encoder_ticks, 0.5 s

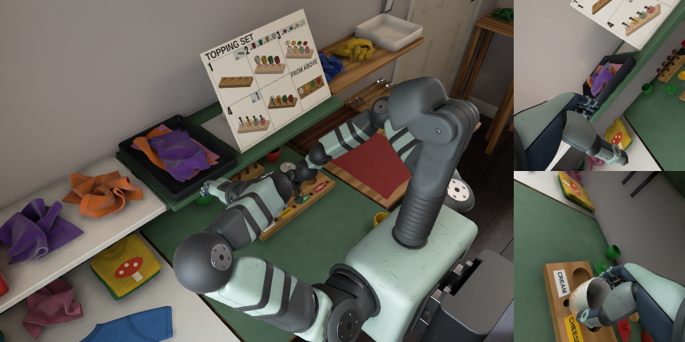R joints 107 29 39 98 17 13 -54, 550 -127 93, -1 0 -100, 87 49 0, 55, tips 13 6 105, 18 73 105, 3 74 105, -11 70 102. L joints 151 40 66 136 72 8 3, 452 158 389, 25 0 -97, -97 1 -25, 81, tips 12 8 104, 18 -86 105, 3 -87 105, -10 -87 103. Torso joints 769. Base. Camera -126 573 1165, 54 -49 -69, -68 -73 -1
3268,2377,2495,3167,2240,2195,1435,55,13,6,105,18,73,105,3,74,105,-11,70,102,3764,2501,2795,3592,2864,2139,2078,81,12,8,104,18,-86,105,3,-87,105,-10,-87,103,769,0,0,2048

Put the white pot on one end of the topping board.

3206,2276,2547,3037,2270,2165,1467,40,14,26,103,18,62,104,3,67,104,-11,68,102,3764,2501,2795,3594,2864,2139,2080,81,12,9,104,18,-87,105,3,-88,105,-10,-87,103,769,0,0,2048
